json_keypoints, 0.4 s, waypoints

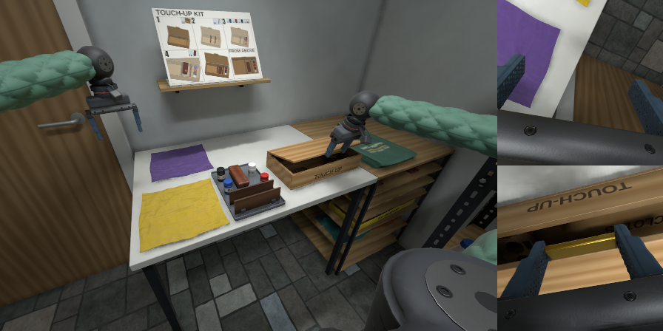R 509 -742 136, 29 -5 -96, 16 99 0, 70. L 904 -66 248, 0 0 -100, 0 100 0, 110. Base. Head -35 32. Camera 133 -58 519, 69 -48 -54, -57 -82 0
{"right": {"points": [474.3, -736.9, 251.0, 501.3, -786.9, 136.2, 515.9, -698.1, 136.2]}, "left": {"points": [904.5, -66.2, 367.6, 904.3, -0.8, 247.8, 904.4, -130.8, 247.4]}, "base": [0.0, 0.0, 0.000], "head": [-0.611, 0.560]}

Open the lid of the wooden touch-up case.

{"right": {"points": [511.0, -742.7, 300.4, 521.4, -787.2, 181.6, 535.1, -703.4, 181.8]}, "left": {"points": [905.0, -66.4, 367.1, 904.9, -1.0, 247.3, 904.9, -131.0, 246.9]}, "base": [0.0, 0.0, -0.001], "head": [-0.609, 0.560]}
